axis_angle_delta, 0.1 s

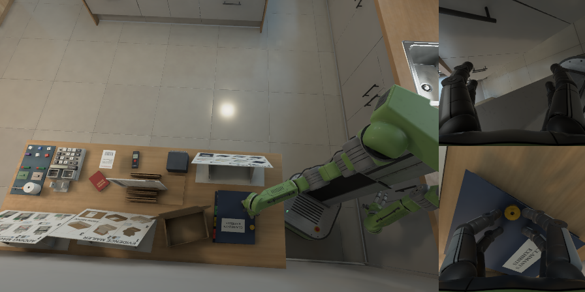R 375 -427 822, 0 0 -100, 48 87 0, 34, tips 18 -25 146, 18 25 147, -18 24 146, -18 -24 147. L -102 224 698, -81 13 -57, 58 -2 -82, 126, tips 19 74 147, 18 -74 146, -18 -74 147, -18 74 147. Base. Camera 596 -492 2199, -31 -19 -93, -52 85 0

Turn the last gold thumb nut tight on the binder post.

right position: 0.2 1.0 0.0; rotation: 0.00 0.00 1.00 31.0; gripper: 3.4; thumb: 0.0 0.0 0.0; index: 0.0 0.1 0.0; middle: 0.0 0.0 0.0; ring: 0.0 0.0 0.0
left position: 0.0 0.0 0.0; rotation: -0.84 0.55 0.06 0.1; thumb: 0.0 0.0 0.0; index: 0.0 0.0 0.0; middle: 0.0 0.0 0.0; ring: 0.0 0.0 0.0
base: 0.0 0.0 0.0
